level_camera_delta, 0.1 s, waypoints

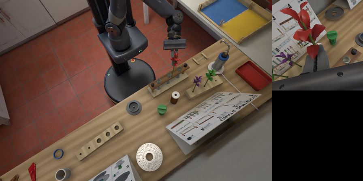R 130 730 467, -2 54 -84, -100 -1 2, 4. Base. Camera 1815, -9 91 40, 100 10 0

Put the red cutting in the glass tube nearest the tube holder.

R452502498501508500502 B501500500
